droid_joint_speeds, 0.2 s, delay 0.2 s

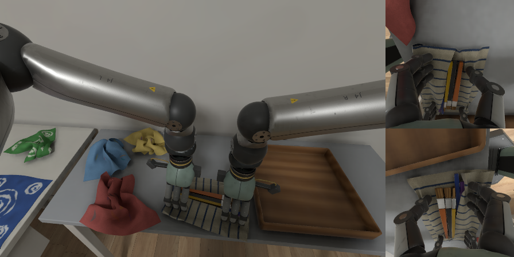R joints 110 24 -113 120 -69 11 12, 421 -88 23, -4 0 -100, -99 15 4, 72, tips 0 -46 145, 23 44 147, 0 43 146, -23 44 146. L joints 113 18 -117 113 -64 14 -7, 443 67 24, -4 1 -100, 98 -17 -4, 66, tips 0 42 145, 23 -41 146, 0 -41 147, -23 -41 146. Torso joints 616. Base. Camera 139 7 552, 75 7 -65, 9 -100 0

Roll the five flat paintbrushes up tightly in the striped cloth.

[-0.01, -0.01, 0.00, 0.00, 0.00, -0.01, 0.01, 0.43, 0.000, 0.000, 0.000, 0.000, 0.000, 0.000, 0.000, 0.000, 0.000, 0.000, 0.000, 0.000, 0.00, 0.00, 0.00, 0.00, 0.00, 0.00, 0.00, 0.47, 0.000, 0.000, 0.000, 0.000, 0.000, 0.000, 0.000, 0.000, 0.000, 0.000, 0.000, 0.000, 0.000, 0.000, 0.000, 0.00]
